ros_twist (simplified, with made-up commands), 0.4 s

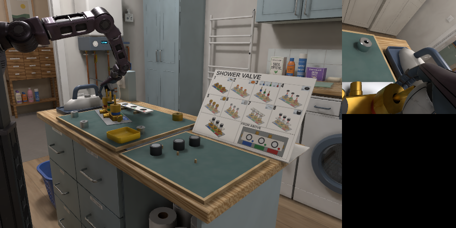R 322 -469 92, 0 0 -100, 52 85 0, 45, tips 11 10 104, 20 69 105, 6 68 105, -8 37 47, -18 35 43. Base. Camera -1058 -428 372, 93 -26 -27, -27 -96 0

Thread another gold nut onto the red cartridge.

twist: {linear: {x: -0.002, y: 0.001, z: 0.001}, angular: {x: 0.00, y: 0.00, z: -1.57}}
gripper: {position: 0.031}
thumb: {thumb_x: -0.003, thumb_y: -0.022, thumb_z: 0.004}
index: {index_x: 0.002, index_y: 0.009, index_z: 0.001}
middle: {middle_x: 0.000, middle_y: 0.006, middle_z: 0.002}
ring: {ring_x: 0.000, ring_y: 0.000, ring_z: 0.000}
little: {little_x: 0.000, little_y: 0.000, little_z: 0.000}
cmd_vel: {linear: {x: 0.000, y: 0.000}, angular: {z: 0.000}}
